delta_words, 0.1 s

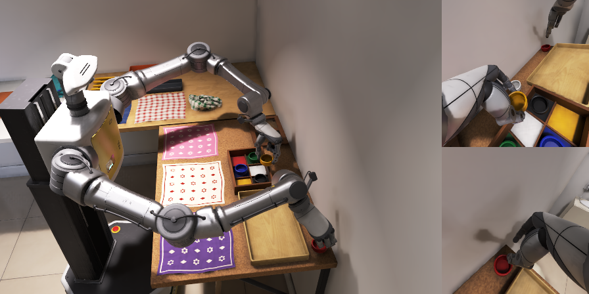R 290 934 694, 30 94 16, 46 0 -89, 17, tips 15 27 134, 17 73 135, 7 47 81, -11 43 71. L 149 931 1074, -12 96 -26, -90 1 44, 29, tips 13 -18 134, 17 -77 135, 7 -49 67, -11 -46 60. Base. Camera 1805, -2 63 78, 100 4 0

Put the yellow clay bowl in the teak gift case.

R right 0 tipaway 0 open 1t500500500i500500500m500500500r500499501 L left 31 down 1 near 18 cw 4 tipleft 1 close 15t501490498i501510498m500500500r500500500
